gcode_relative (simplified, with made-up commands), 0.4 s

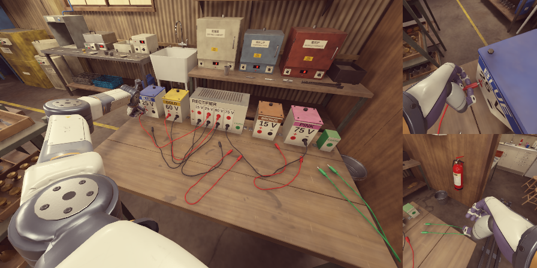R 525 -289 303, 42 28 -86, 55 -84 0, 22, tips 15 29 124, 21 65 126, 4 65 125, -12 66 122, -28 68 109. L 496 808 36, 52 -10 -85, 30 -91 29, 1, tips 17 -35 106, 19 -57 108, 7 -45 63, -10 -43 56, -22 -41 51. Base. Head 39 41. Camera 115 52 545, 59 47 -66, 62 -78 0

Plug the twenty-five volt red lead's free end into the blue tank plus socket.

T1 G91 G1 X0.0 Y0.0 Z0.0 A0.0 B0.0 C0.0 S21.4
T2 G91 G1 X0.0 Y0.0 Z0.0 A0.0 B0.0 C0.0 S0.0
T2 M100 (thumb) 0.8 -6.2 -3.3
T2 M100 (index) 1.0 5.2 -4.0
